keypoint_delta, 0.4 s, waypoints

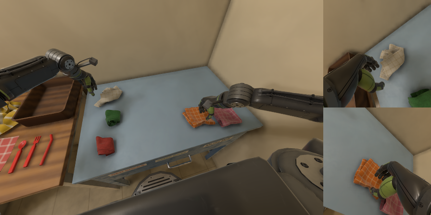R 222 476 324, 4 99 -14, -29 15 95, 36, tips 15 22 124, 21 72 125, 4 73 125, -12 72 122, -27 74 109. L -379 433 455, 7 98 -20, 31 -22 -93, 48, tips 15 -16 124, 21 -79 125, 4 -78 125, -13 -79 122, -27 -81 110. Base. Head -15 52. Camera 1375, 0 79 61, 100 0 0

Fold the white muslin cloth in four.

R474448530516482470515498456t500500500i500500500m500500500r500500500l500500500 L476511517568480504514501473t500500500i500500500m500500500r500500500l500500500 B500500500 E500500
